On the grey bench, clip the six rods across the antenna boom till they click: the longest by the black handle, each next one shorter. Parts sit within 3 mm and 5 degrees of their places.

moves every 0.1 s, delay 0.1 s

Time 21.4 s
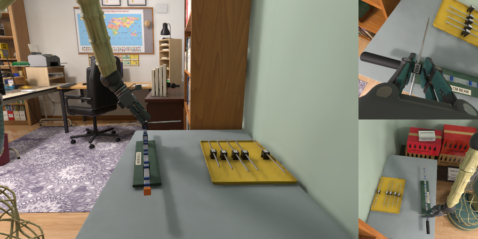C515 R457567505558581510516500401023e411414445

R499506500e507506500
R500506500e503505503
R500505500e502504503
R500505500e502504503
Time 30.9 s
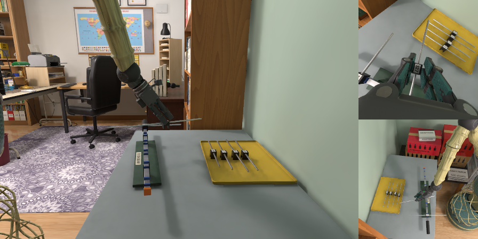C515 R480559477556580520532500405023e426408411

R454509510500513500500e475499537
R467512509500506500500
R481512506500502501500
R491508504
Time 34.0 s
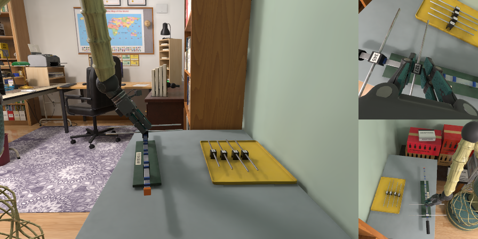C515 R461570481559581510516500401023e421413430

R500508500
R501501500500500500500
R500500501
hold
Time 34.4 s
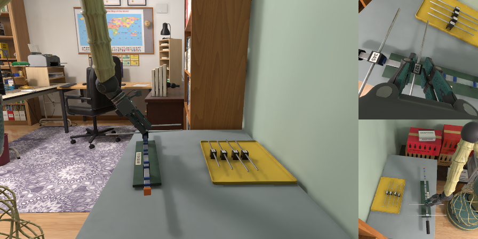C515 R461571480559580510516500401023e422413430

hold
hold
hold
R500500500500500500500
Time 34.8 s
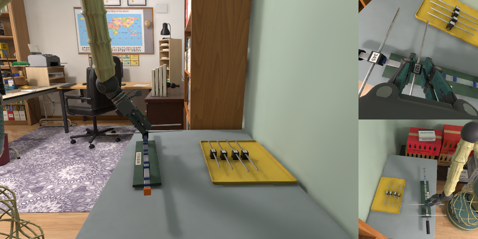C515 R461571480559580510516500401023e422413430

R500499500
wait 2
R500499501500500500521
hold
R499499500
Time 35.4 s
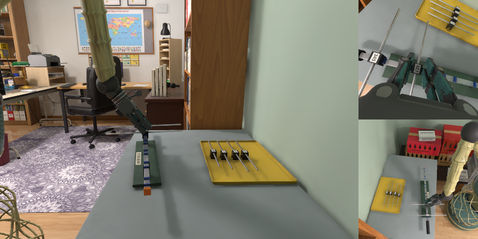C515 R461570481559580510516500401039e422413430

hold
R500499500
R500498500
R501493500
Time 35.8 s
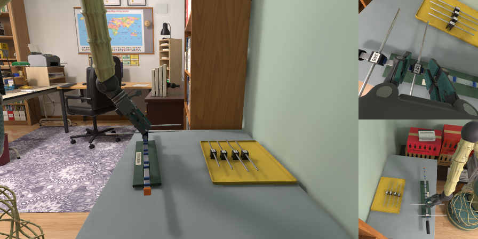C515 R461570481559580510516500401044e421413430

R503485499500498500500
R512481496500494500500
R525481493500488500500
R539486490500482500500
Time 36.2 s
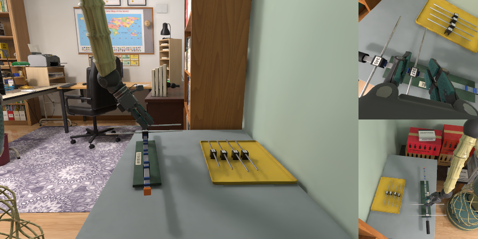C515 R463565480558580512520500402044e420409425

R547493487499478501500
R550499486499476501500e533510447
R551502486500475500500e536516445
R551505485500475500500
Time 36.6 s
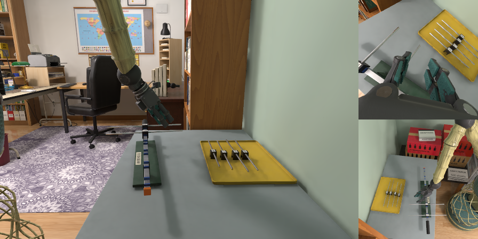C515 R485561475550581531554499416044e431409405

R552509484500475500500
R551510485500475500483
R551511485500475501500
R551511486500475501500
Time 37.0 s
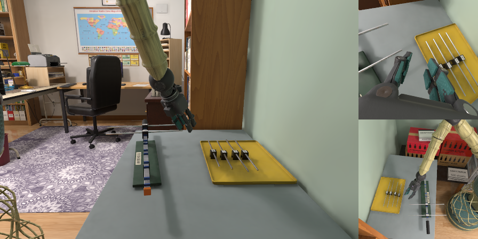C515 R508564469534582547581499442032e446420384

R551511486500475500500
R551511485500475500500
R550511485500475500500
R549511485499477500500
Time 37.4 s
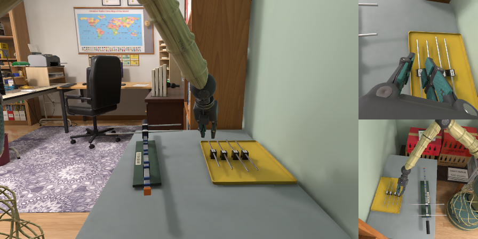C515 R530569462513582556597500477027e458436371

R547512486499480500500
R541513488500485500500
R532515491501492499500e516537500
R521513494501497499500e510526499
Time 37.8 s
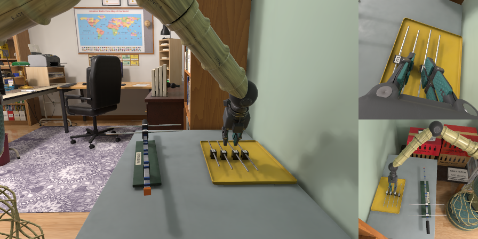C515 R549575457497583556600501504027e468456370

R511508497e506515501
R505503500e502506501
Re501502501
hold
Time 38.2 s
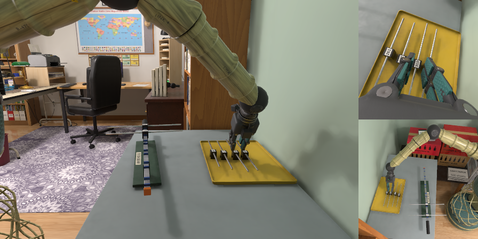C515 R554578455497582557600500505027e471464371

hold
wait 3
R499501501
R499504503499500500500
R499507506
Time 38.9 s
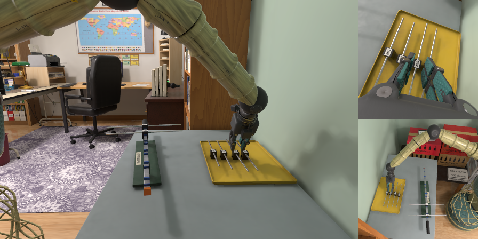C515 R554578455497582557600500505027e471464371

R499510508
R499510507
R499508505
R499505504
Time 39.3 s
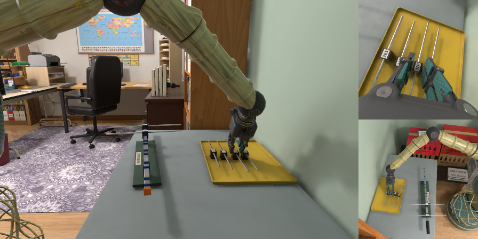C515 R554582458497583556600500505027e472466374

R499503503
hold
R500499500500500499473
R500499500
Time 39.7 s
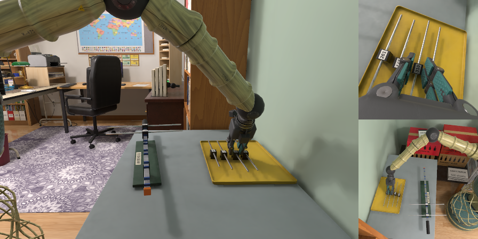C515 R554584459497583556600500505027e472467375

R500499501500500500500
hold
hold
R499498500
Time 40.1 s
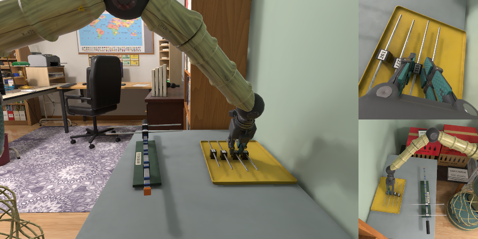C515 R554584459497583556600500505023e472467375

R499495500
R497484500500501500500
R492474500500503500500
R480465500500508500500
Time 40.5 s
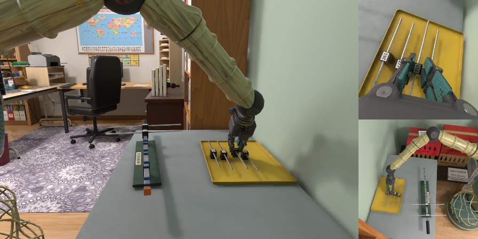C515 R553580459498582557600500504023e471465374

R467461501500513500500
R456461500500517500500
R450465500499520501500e466439494
R450476500499522501500e466445503
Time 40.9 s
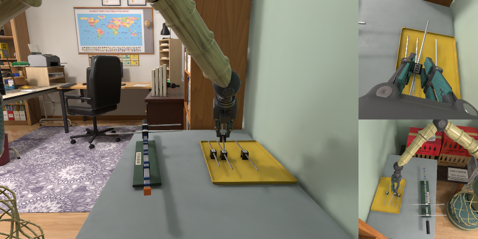C515 R538564459511582556598499482023e462443369

R451487500500524501500
R451494499500525501500
R453498499499525500500
R453499499499526500500
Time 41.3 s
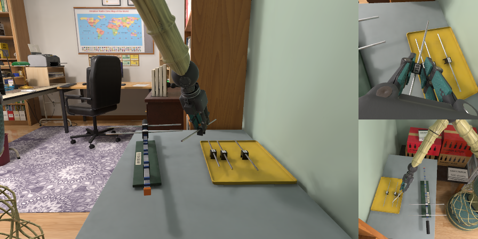C515 R517559458530582549585500447023e448422372

R452500499499526501500
R452500499500526501500
R452500500500526500500e470477543
R452500500499526500500e468479549
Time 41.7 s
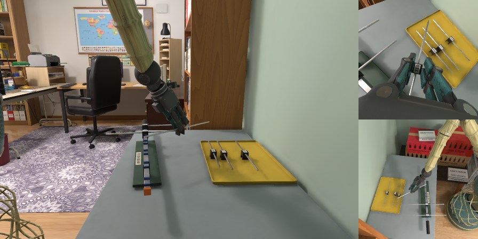C515 R496559457546582533558501418023e436410384

R452500501499525500500e466482551
R453502500500523501500e469487548
R457505500500519501500e474492541
R464510500500513501500
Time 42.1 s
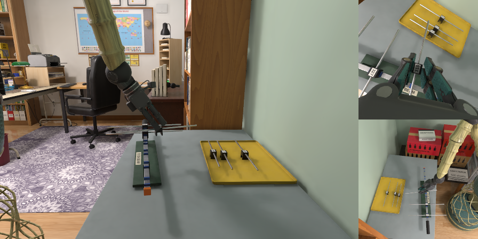C515 R476559456555582515525500403023e423402403

R472513501500506500500
R483511501500502500500
R492507501
R496504502500500501500
